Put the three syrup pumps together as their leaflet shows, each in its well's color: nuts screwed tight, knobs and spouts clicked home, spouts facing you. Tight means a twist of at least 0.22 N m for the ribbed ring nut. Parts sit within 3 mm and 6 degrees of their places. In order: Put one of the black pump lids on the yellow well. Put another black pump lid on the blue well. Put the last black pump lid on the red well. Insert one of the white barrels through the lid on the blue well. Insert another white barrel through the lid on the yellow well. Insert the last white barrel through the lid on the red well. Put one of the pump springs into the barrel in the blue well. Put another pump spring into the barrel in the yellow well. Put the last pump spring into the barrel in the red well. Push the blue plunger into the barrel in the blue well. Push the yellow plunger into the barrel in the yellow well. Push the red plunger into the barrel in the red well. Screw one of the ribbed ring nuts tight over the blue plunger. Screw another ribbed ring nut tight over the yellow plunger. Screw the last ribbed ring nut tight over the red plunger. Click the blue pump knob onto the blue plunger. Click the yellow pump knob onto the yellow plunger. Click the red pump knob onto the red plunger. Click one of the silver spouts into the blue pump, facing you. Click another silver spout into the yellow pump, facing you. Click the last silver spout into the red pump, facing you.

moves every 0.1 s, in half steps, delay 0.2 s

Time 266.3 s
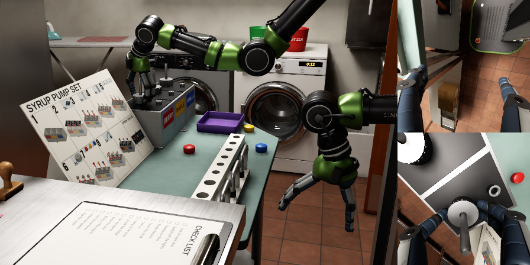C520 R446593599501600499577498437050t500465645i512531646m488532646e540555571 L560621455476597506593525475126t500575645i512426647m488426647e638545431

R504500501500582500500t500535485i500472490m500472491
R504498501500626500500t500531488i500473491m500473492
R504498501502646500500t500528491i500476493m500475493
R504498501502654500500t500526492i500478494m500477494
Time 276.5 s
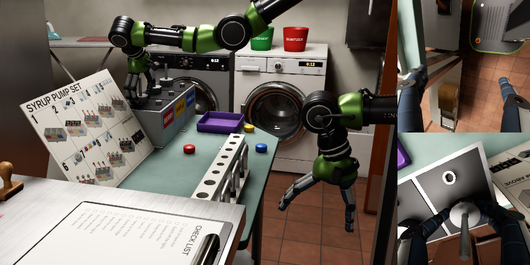C520 R446593599500600500446500416047t500468644i512531646m488534646e522536571 L560621455476597506594525475126t500575645i512426647m488426647e638545431

R513458494500486500500t500499500m500501500
R525466488500472500500m500499500
R538482481500460500500t500499500i500502500
R553494477500454500500t500498501i500503500
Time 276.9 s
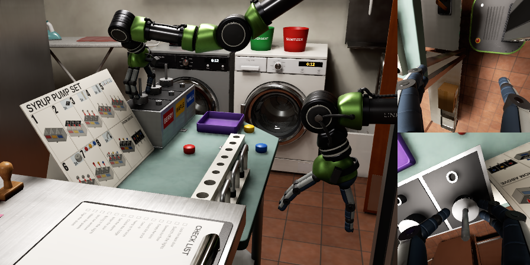C520 R447588599500600500448500414051t500466644i512533646m488536646e522537571 L560621455476597506593525475126t500575645i512426647m488426647e638545431

R574506473500452500500m500501500
R595512470500452500500t500501501i500499500m500497500
R615516470500454500500t500507500i500494500m500495500
R630520469500458500500t500501501i500498500m500498500
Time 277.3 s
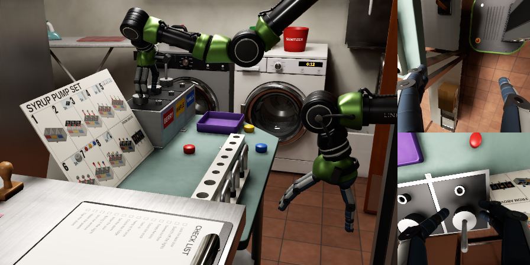C520 R455588595500600500470500405054t500464645i512535646m488536646e531548568 L560621455476597506594525475126t500575645i512426647m488426647e638545431

R640520469500466500500t500509499i500492499m500492499
R642520469500474500500t500498500i500502500m500501500
R644520469500482498500t500497500m500501500
R644520469500486498500t500495501
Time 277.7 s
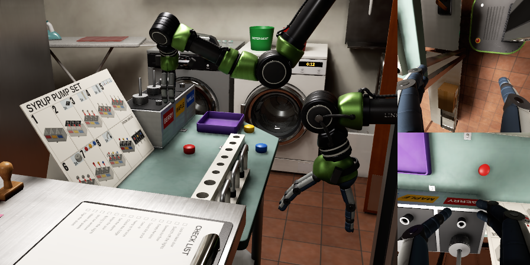C520 R474591590499600500492500400042t500471645i512529646m488530646e551563564 L560621455476597506593525475126t500575645i512426647m488426647e638545431

R644522469
R643524471500494500500m500501500
R644526469
R642528469500500498500
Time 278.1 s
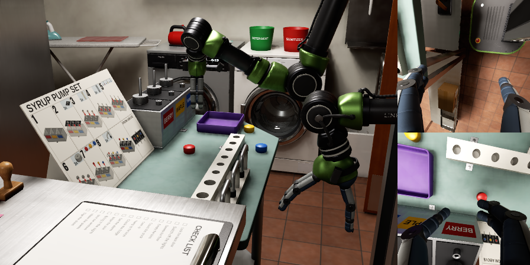C520 R496594586500600500499500400049t500466645i512533646m488532646e572572561 L560621455476597506594525475126t500575645i512426647m488426647e638545432

R640532467500502498500
R636536466500504498500
R634544465498504500500
R629554462498506500500
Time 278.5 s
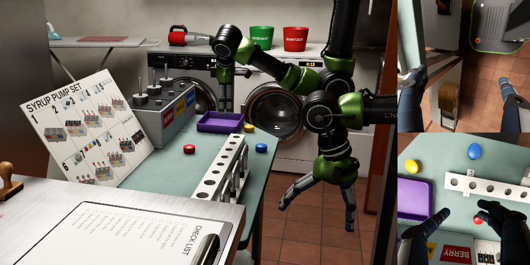C520 R518599581500600500499500400050t500466646i512533646m488533646e595575559 L560621455475597506593525475126t500575645i512426647m488426647e638545432

R619568463
R603578462500502498500
R572578470
R544568480500498500500
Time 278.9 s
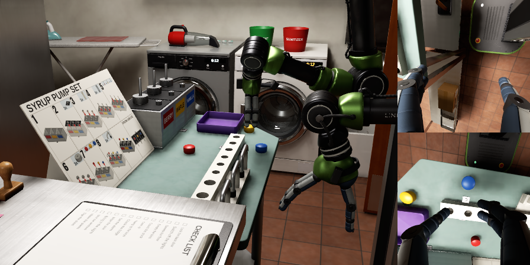C520 R538607575499600500497500400050t500466646i512533646m488533646e618573559 L560621455475597506593525475126t500575645i512426647m488426647e638545432

R522546490
R509526496
hold
hold
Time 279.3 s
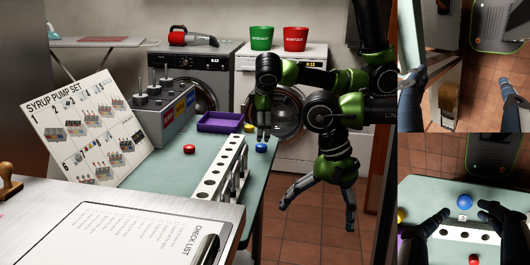C520 R546617572500600500498500400050t500466646i512533646m488533646e630570562 L560621455475597506593525475126t500575645i512426647m488426647e638545432

hold
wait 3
R496502501
hold
hold
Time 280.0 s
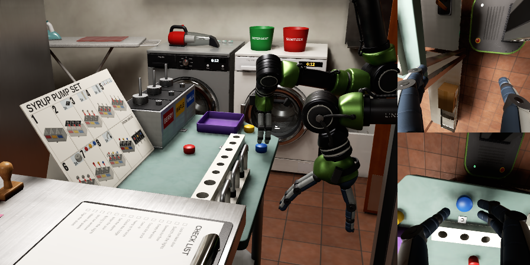C520 R546618572500600500498500400050t500466646i512533646m488533646e631569562 L560621455475597506593525475126t500575645i512426647m488426647e638545431

hold
hold
R500522500500500498500
R500542500
R500556500
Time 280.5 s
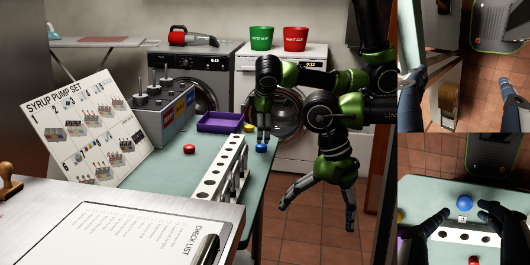C520 R545618572500600500498500400050t500466646i512533646m488533646e630570562 L560621455475597506593525475126t500575645i512426647m488426647e638545431

R500552500t500504500i500496500m500496500
R500538500t500505500i500490500
R500522500t500505500i500496500m500495500
Rt500505500i500496500m500495500
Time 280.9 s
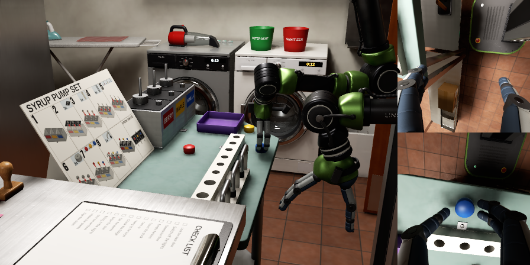C520 R545625572501600500498500400048t500467646i512532646m488532646e630570562 L560621455475597506593525475126t500575645i512426647m488426647e638545431

Rt500505500i500497500m500496500
Rt500501500i500500501m500500501
Rt500512496i500491498m500492498
Rt500524491i500482495m500482495
